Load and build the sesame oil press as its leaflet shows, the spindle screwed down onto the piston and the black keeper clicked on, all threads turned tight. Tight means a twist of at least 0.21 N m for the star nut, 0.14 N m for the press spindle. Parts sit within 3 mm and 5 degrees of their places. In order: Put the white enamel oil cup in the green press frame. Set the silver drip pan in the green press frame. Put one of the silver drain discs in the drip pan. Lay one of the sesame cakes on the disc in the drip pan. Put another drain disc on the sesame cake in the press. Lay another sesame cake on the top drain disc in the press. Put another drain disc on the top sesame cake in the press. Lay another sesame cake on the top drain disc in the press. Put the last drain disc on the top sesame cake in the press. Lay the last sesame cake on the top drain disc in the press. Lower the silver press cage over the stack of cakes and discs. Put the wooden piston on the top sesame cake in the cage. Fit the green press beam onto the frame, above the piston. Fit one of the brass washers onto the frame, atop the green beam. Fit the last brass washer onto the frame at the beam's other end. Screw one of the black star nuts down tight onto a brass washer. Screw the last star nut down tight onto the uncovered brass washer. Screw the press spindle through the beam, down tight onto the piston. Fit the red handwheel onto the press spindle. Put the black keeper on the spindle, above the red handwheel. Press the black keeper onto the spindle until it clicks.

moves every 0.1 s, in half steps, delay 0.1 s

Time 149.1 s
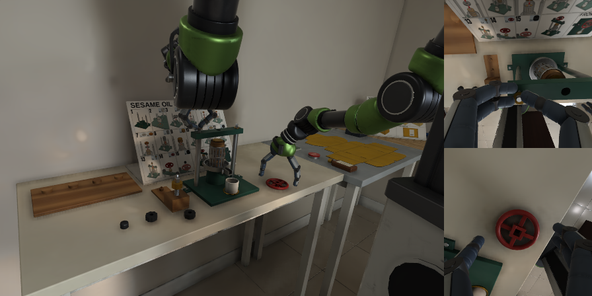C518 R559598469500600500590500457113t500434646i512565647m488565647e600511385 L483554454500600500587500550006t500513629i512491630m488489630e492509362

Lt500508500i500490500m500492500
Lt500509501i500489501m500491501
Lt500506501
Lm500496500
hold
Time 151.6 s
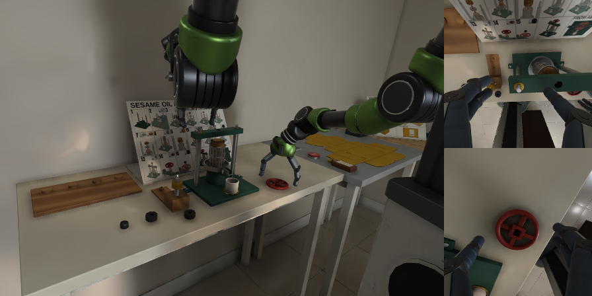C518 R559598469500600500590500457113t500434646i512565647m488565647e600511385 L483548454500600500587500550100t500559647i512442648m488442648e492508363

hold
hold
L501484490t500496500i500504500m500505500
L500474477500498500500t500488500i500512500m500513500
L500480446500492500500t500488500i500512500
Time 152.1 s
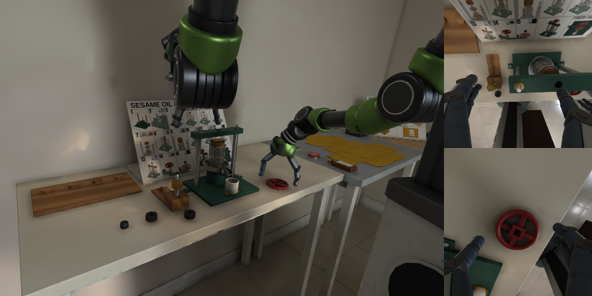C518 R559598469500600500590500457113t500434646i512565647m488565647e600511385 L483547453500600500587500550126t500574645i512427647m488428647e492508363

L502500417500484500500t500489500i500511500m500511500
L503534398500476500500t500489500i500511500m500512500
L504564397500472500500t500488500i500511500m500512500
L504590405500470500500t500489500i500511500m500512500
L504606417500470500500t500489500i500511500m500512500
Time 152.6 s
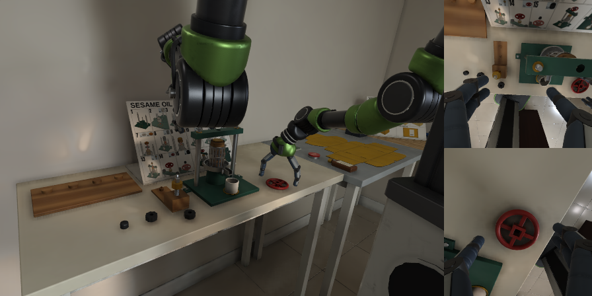C518 R559598469500600500590500457113t500434646i512565647m488565647e600511384 L483550438500600500580500560091t500555646i512446647m488448647e496514347

L503614424500470500500t500489500i500511500m500512500
L503616426500470500500t500489500i500511500m500505500
L503616426500470500500t500496500i500504500m500505500
L504616425500470500500t500496500i500505500m500503500
L503614426500470500500t500497500i500502500m500504500
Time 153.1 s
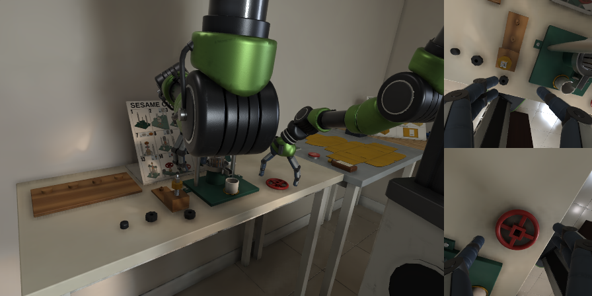C518 R559598469500600500590500457113t500434646i512565647m488565647e600511385 L484573421500600500565500576062t500540646i512461647m488460647e503517327

L503610432501472501500t500498500i500503500m500502500
L503592449501480501500t500497499i500503499m500503499
L501570467t500500499i500501500m500501500
L500540483t500501500
L500518492500498500500m500499500
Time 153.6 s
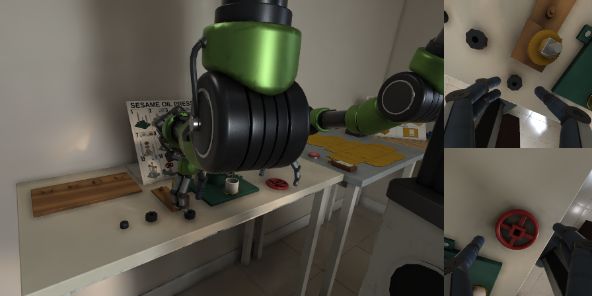C518 R559598469500600500590500457113t500434646i512565647m488565647e600511385 L484595409500600500551500586055t500536645i512464647m488464646e507516316

hold
hold
hold
L503510497t500492500i500509500m500508500
L503520497t500488500i500512500m500512500
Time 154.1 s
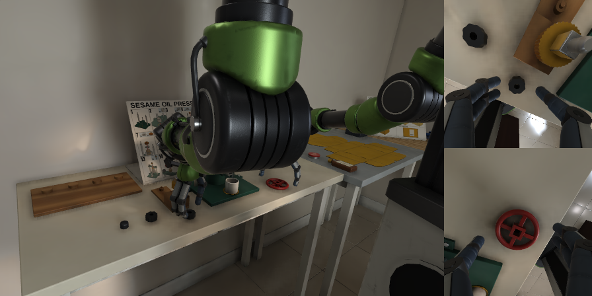C518 R559598469500600500590500457113t500434646i512565647m488565647e600511385 L484598408500600500550500587057t500538646i512463647m488464646e507516316

L503526497t500488500i500512500m500512500
L501522499t500488500i500513500m500512500
L501516499t500498499i500502499m500501500
Lt500495498i500505498m500504499
Lt500495500i500505500m500505500
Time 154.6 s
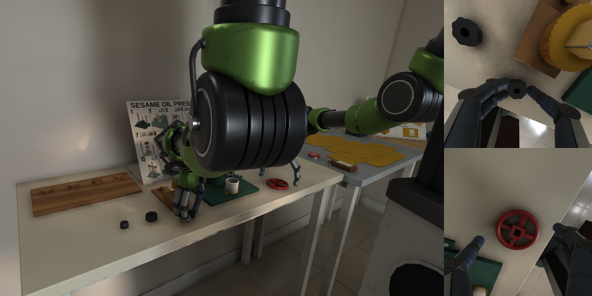C518 R559598469500600500590500457113t500434646i512565647m488565647e600511385 L485602408500600500550500587029t500524645i512478647m488477646e506516317

Lt500496500i500504500m500504500
Lt500503501i500499501m500500501
Lt500498499i500502499m500502499
L500498497t500493497i500505498m500505498
L501494499t500489496i500507497m500507497
L501478501t500491497
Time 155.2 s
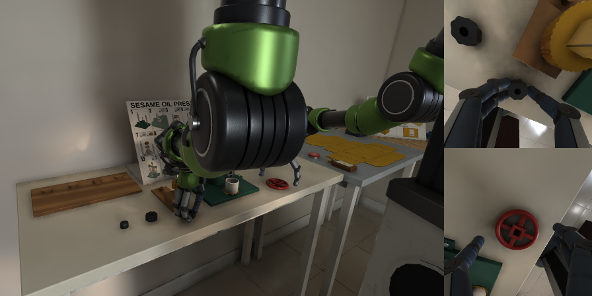C518 R559598469500600500590500457113t500434646i512565647m488565647e600511385 L485602408500600500550500587024t500522645i512481646m488480646e506516317

L504458507t500491498i500507498m500508498
L513432524
L523412545500498500500
L534402565500496500500
L538400578500494500500
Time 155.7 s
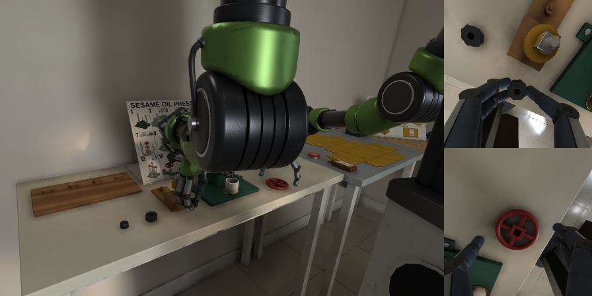C518 R559598469500600500590500457113t500434646i512565647m488565647e600511385 L486593411500600500550500587022t500520645i512481646m488480646e506516317

L542400582500494500500
L542398582500494500500
L542394576500494500500
L542392574501494499500
L544394575501494499500
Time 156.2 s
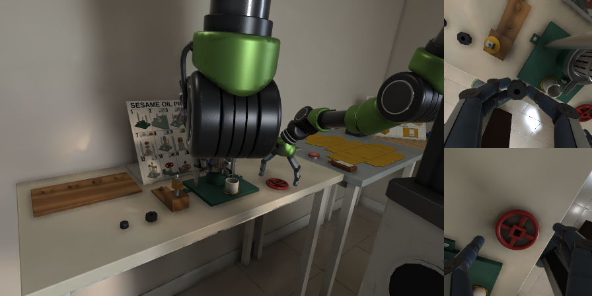C518 R559598469500600500590500457113t500434646i512565647m488565647e600511385 L495571428500600500546500589022t500520645i512481646m488480646e503517328

L545402582500494500500
L548416593500494500500
L551432605500494500500
L551446613
L552456617500494500500
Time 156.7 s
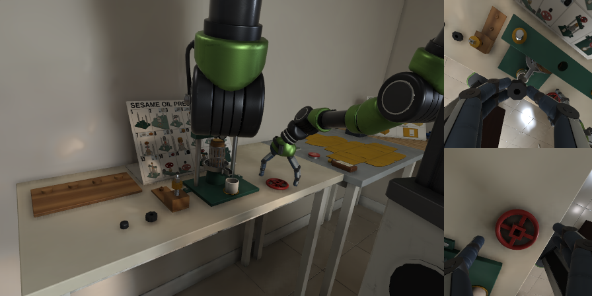C518 R559598469500600500590500457113t500434646i512565647m488565647e600511385 L504552447500600500542500591022t500520645i512481646m488480646e502514347

L549466617
L549476612501496499500
L541488592501496499500
L530496567
L517500537
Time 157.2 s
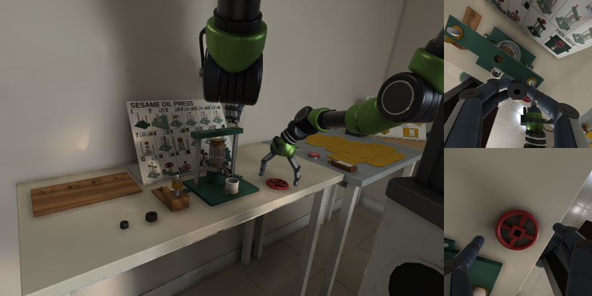C518 R559598469500600500590500457113t500434646i512565647m488565647e600511385 L515546472500600500539500592022t500520645i512481646m488480646e505505370

hold
hold
hold
hold
L499500499
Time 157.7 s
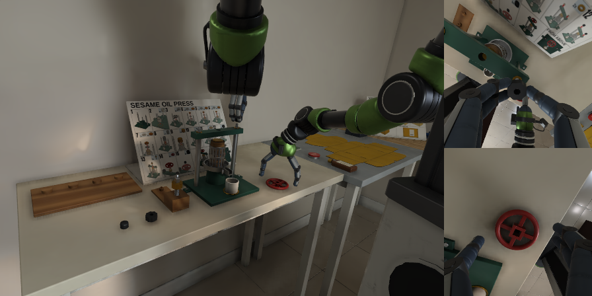C518 R559598469500600500590500457113t500434646i512565647m488565647e600511384 L517546477500600500538500592022t500520645i512481646m488480646e506503375

L499502499
L496506499
L496510499
L497514497
L497516497
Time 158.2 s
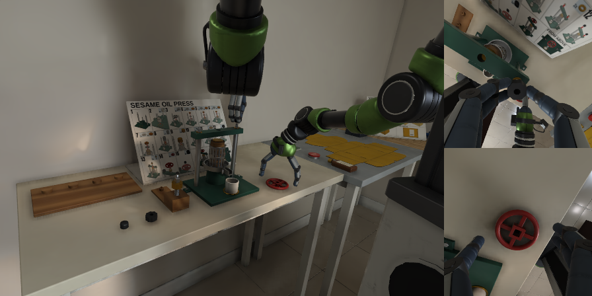C518 R559598469500600500590500457113t500434646i512565647m488565647e600511385 L517547477500600500538500592022t500520645i512481646m488480646e505503375

L500518497
L500516497501524501500
L500510497500566503500
L500504497500604500500
L500500497500626500500
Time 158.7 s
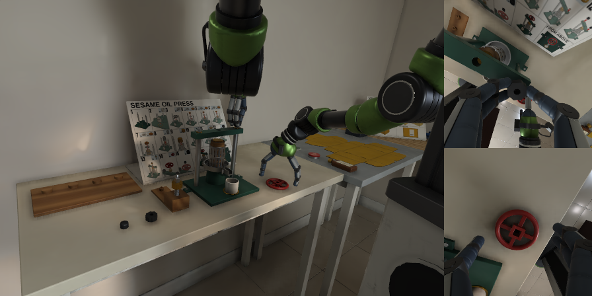C518 R559598469500600500590500457113t500434646i512565647m488565647e600511385 L517550477500600500550500587022t500520645i512481646m488480646e505503375

L499500499501632499500
L500500497501636499500
L500500497500612497500
L501500499499570499500
L500500500499532499500
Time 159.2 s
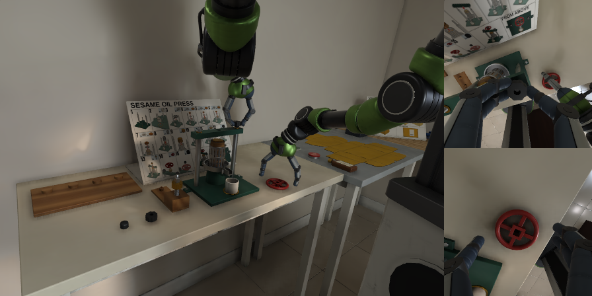C518 R559598469500600500590500457113t500434646i512565647m488565647e600511385 L517550476499600501599501514022t500520645i512481646m488480646e502494387

hold
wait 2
Lt500493498i500505499m500506498
L499502499t500498499i500502499m500502499
Lt500501500i500499500m500499500
L496502501t500502500i500498500m500498500
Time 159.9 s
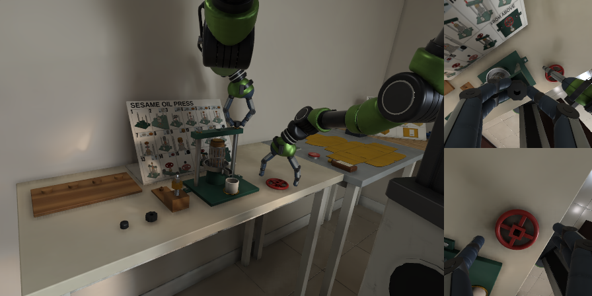C518 R559598469500600500590500457113t500434646i512565647m488565647e600511385 L517551477500600500600500500023t500521645i512481646m488480646e501491390

L473496516t500503500i500496500m500497500
L453490527t500504500i500495500m500496500
L453488510t500512500i500487500m500488500
L468492479t500518499i500480501m500481501
L472496452t500522498i500477501m500478501
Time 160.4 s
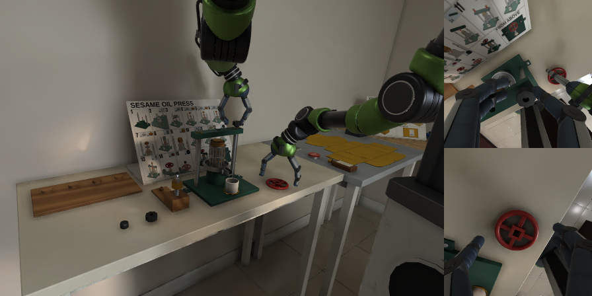C518 R560598469500600500590500457113t500434646i512565647m488565647e600511384 L512550480500600500600500500042t500534646i512475646m488474646e499488393

L466498441t500519498i500483500m500484500
L453498453t500512498
L446500477t500505499
L449500511t500499500m500498500
L460500537t500496501
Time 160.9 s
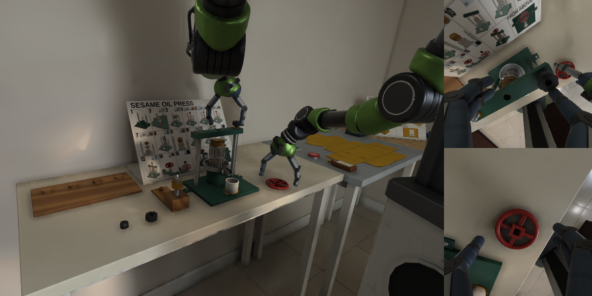C518 R559598469500600500590500457113t500434646i512565647m488565647e600511384 L504550472500600501600500500090t500560643i512452647m488453647e496495385

L484498555t500491502
L504496569t500485503
L527494567t500481503
R497506508500498500500 L539494554t500477503
L534496520t500471504
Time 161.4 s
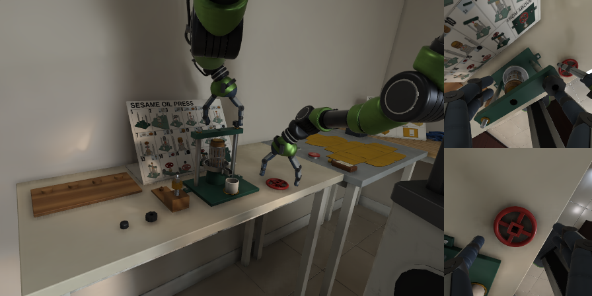C518 R560597468500600500590500457113t500434646i512565647m488565647e600511385 L504550476501600499600499493100t500569642i512452647m488452647e495486394

R497502503 L525506469t500475502
L509498441t500485500
L490494428
L463498441t500489500
L441498472
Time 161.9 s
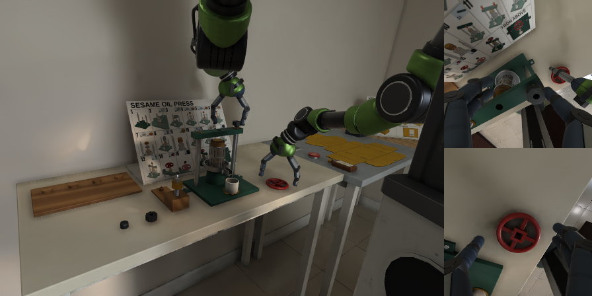C518 R560598470500600500591500458113t500434646i512565647m488565647e600512384 L509550476500600500600500500082t500551645i512452647m488452647e498494388

L439500515
L455502545t500494500
L489502557t500506500
L517498551t500511500
L542496528
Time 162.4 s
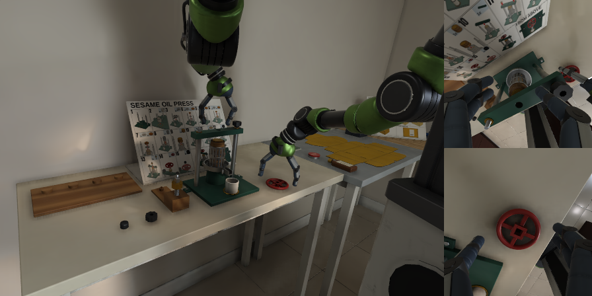C518 R558598470500600500591500458113t500434646i512565647m488565647e600511385 L499551477500600500600500500069t500538646i512452647m488452647e494489391

L554494503t500506500
L551498475t500505500
L538500451t500507499
L513502439t500506499
L487502436
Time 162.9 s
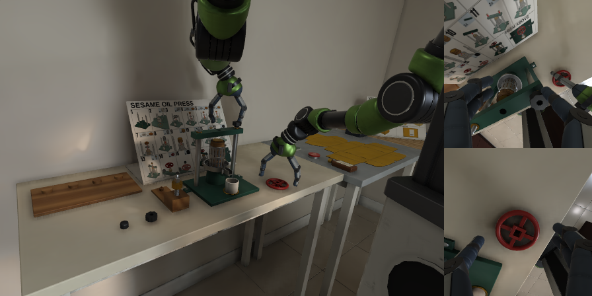C518 R559598470500600500591500458113t500434646i512565647m488565647e600512384 L508550480500600501600500501081t500550646i512452647m488452647e498489392

L462500456
L446500480t500496501
L446500511t500494501
L458500540t500491501
L483498559t500489501
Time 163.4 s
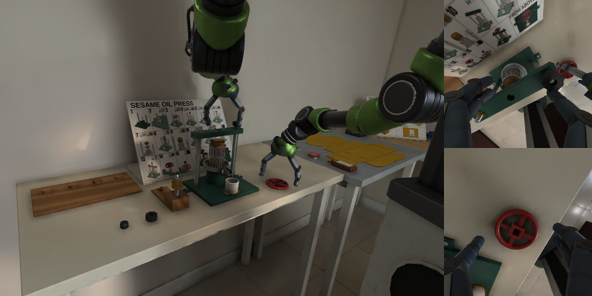C518 R559598469500600500591500458113t500434646i512565647m488565647e600511384 L502551471500600500600500499088t500557645i512452647m488452647e495494386

L510498569t500490501
L542502548t500498500
L557500514t500502500
L554496478t500504500
L537494449t500506500
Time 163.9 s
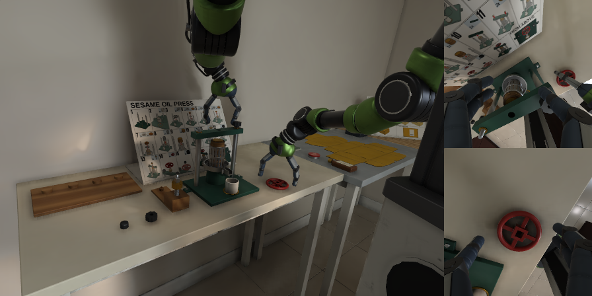C518 R559598470500600500591500458113t500434646i512565647m488565647e600511385 L504551482500600500600500499073t500542646i512452647m488452647e496485396

L511496435t500507500
L485500431t500503499
L452500449
L432502474t500497500
L434502515t500496500
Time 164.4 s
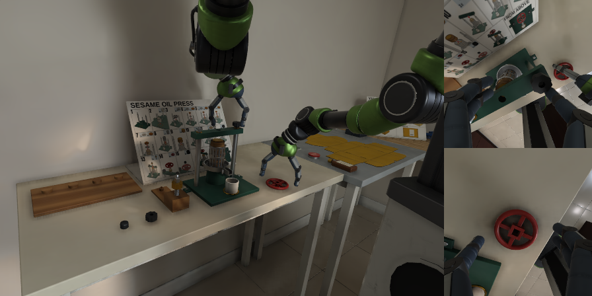C518 R560598469500600500591500458113t500434646i512565647m488565647e600511384 L506550472500600501600500500084t500553645i512452647m488452647e497495385

L452500551t500496501
L491498568
L528496565t500499500
L555496533
L565496494t500501500
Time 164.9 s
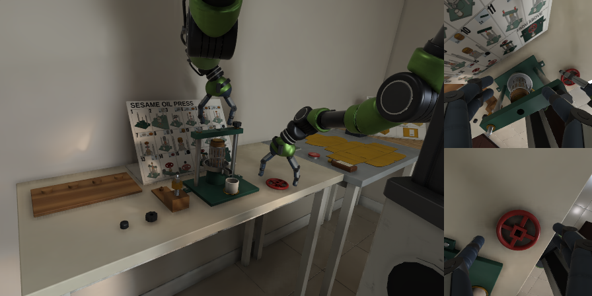C518 R559598470500600500591500458113t500434646i512565647m488565647e600511384 L499551481500600500600500500079t500549646i512452647m488452647e493485395

L552498462
L534498446
L506500438
L487500439t500497500
L492500455
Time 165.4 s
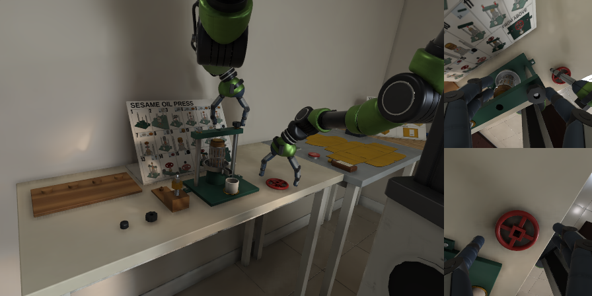C518 R560598470500600500591500458113t500434646i512565647m488565647e600511384 L509551477500600501600500500083t500553645i512452647m488452647e498492389

L509500475t500494500
L517500489t500495500
Lt500499500
Lt500501500
hold
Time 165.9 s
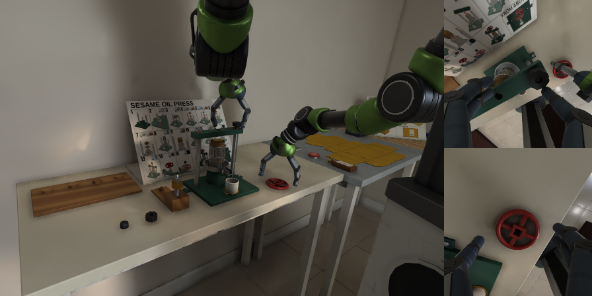C518 R559598469500600500591500458113t500434646i512565647m488565647e600511385 L509551471500600500600500500079t500548645i512452647m488452647e499496384

hold
hold
hold
hold
L499498496
hold
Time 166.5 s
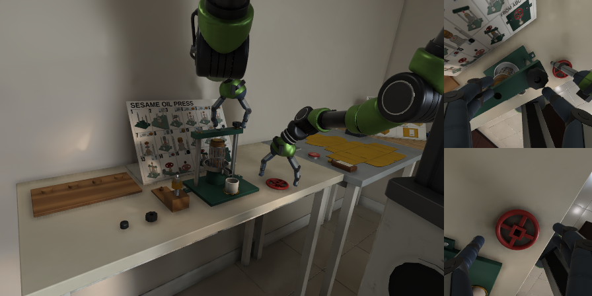C518 R559598469500600500591500458113t500434646i512565647m488565647e600511384 L510551471500600500600500500080t500549645i512452647m488452647e499496384

hold
hold
L506496537
L506496571
L493494569
L477496537
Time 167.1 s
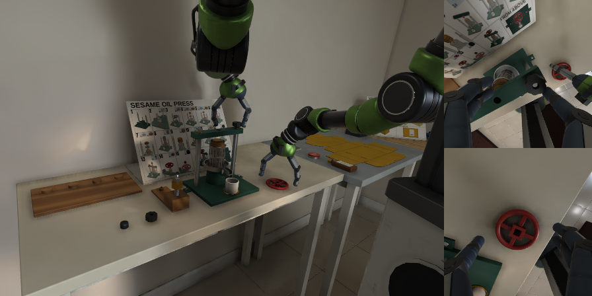C518 R559598469500600500591500458113t500434646i512565647m488565647e600511384 L510551476500600500600500500080t500549645i512452647m488452647e499492389

L482498493
L497496463
L500498443
L487498436
L463498455t500495501
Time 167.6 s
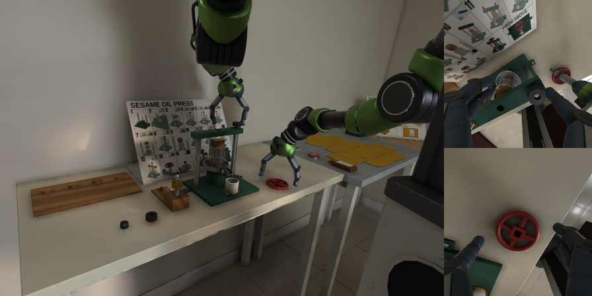C518 R559598470500600500591500458113t500434646i512565647m488565647e600511384 L508551477500600500600500500084t500553645i512452647m488452647e498491390

L448500479t500493501
L446500511t500492501
L456500538t500491500
L483498557t500492500
L510498566
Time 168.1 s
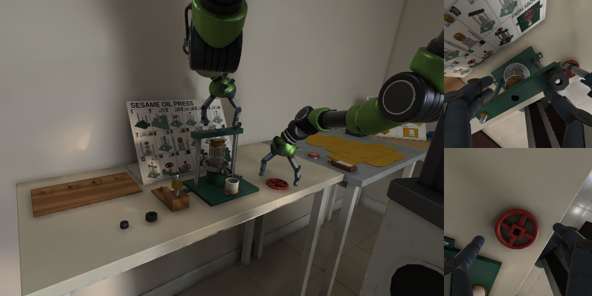C518 R559597469500600500591500458113t500434646i512565647m488565647e600511385 L500551472500600499600500498080t500549646i512452647m488452647e494493388

L539500540t500501500
L555498510t500504500
L550496476t500505500
L538496451t500507500
L513498436t500507500
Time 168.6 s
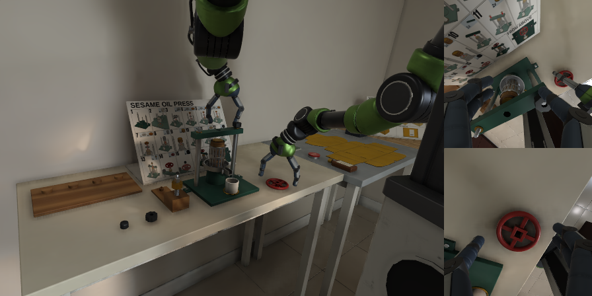C518 R559598470500600500591500458113t500434646i512565647m488565647e600511384 L506551482500600500600500500075t500544646i512452647m488452647e497487394

L487502431t500503500
L455500446t500498500
L434502470t500495500
L435502511t500495500
L452500548t500496500
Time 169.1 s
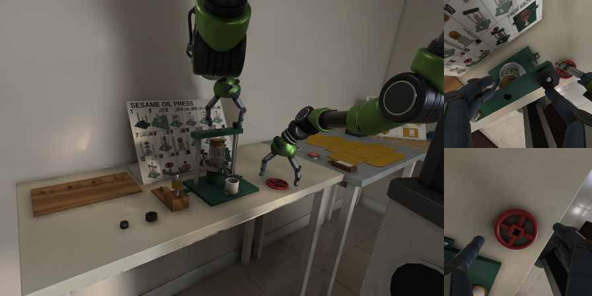C518 R559598469500600500591500458113t500434646i512565647m488565647e600511384 L503551471500600501600500500083t500553645i512452647m488452647e496496384

L490498569
L525496568t500499500
L554496534
L564496496
L554498461
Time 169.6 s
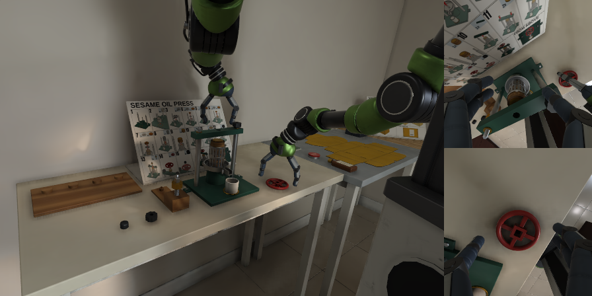C518 R559598470500600500591500458113t500434646i512565647m488565647e600511384 L501551483500600500600500500080t500549645i512452647m488452647e494484397

L534498446
L510500434t500504500
L490502428
L494500441
L509498469t500494501
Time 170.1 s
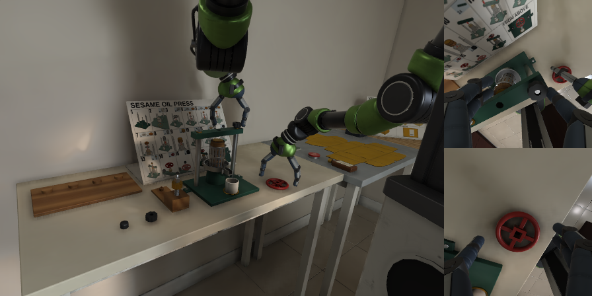C518 R560598470500600500591500458113t500434646i512565647m488565647e600512384 L508551475500600500600500501085t500554645i512452647m488452647e498494387

L516500490
L511502500t500498500
hold
hold
hold
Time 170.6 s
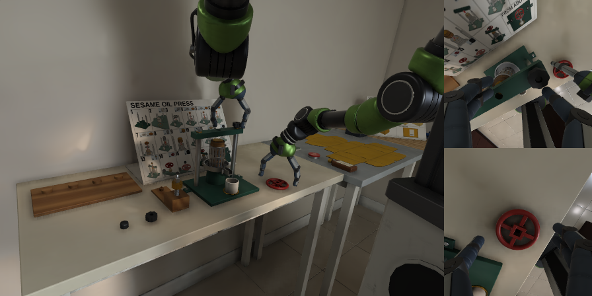C518 R559598470500600500591500458113t500434646i512565647m488565647e600511385 L509551471500600500600500500079t500549646i512452647m488452647e498496384

hold
hold
L506498537
L507498572
L494496571
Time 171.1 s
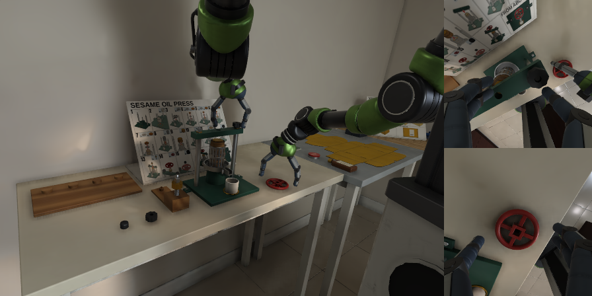C518 R559598469500600500591500458113t500434646i512565647m488565647e600511384 L509551472500600500600500500079t500549645i512452647m488452647e499495385

L477496537
L482498493
L496496462
L499498442
L487498436
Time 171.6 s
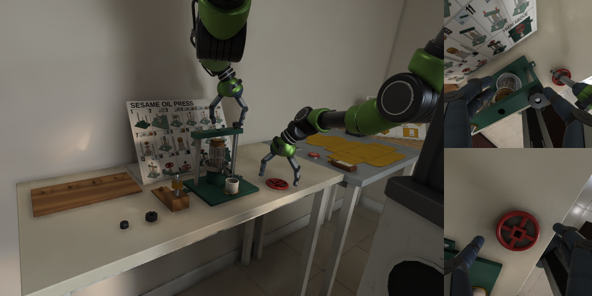C518 R559598470500600500591500458113t500434646i512565647m488565647e600511384 L508551480500600500600500500082t500551645i512452647m488452647e497489392

L463500452
L446500480t500493501
L446500514t500493501
L455500542t500491501
L481498566t500493500
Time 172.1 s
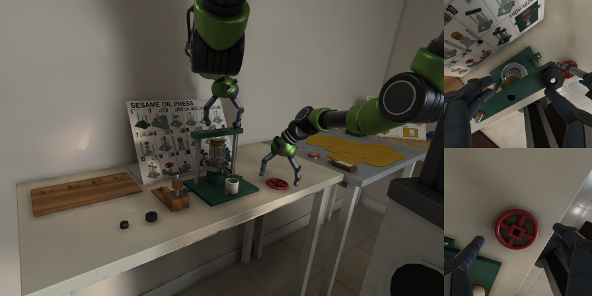C518 R559598469500600500591500458113t500434646i512565647m488565647e600511384 L502551471500600500600500499083t500552645i512452647m488452647e495494386

L504494581t500492500
L531492571
L501508513499500501500i500499500m500499500 B500500500
L496510513497498500500
Lt500499500
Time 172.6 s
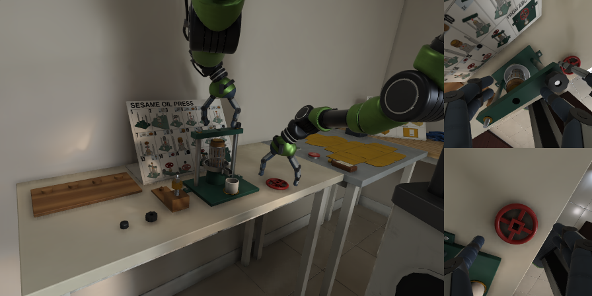C518 R558597467500600501591500458113t500434646i512565647m488565647e599511385 L501551473501600497599499489076t500546646i512452647m488452647e494485395

Lt500503500
L504502499t500507500
L507500493t500510500
L507500493t500511500
L504500496t500513500
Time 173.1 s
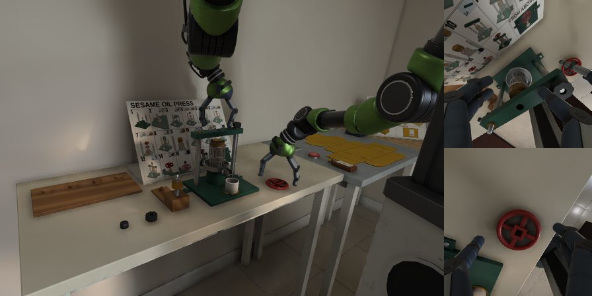C518 R559598469500600500591500458113t500434646i512565647m488565647e600511384 L499552476502600495600498491073t500541645i512451647m488451647e493486395

L503500497t500513500
L501498499t500513500
L503498497t500513499
L503498497t500512499
L504498496t500511498
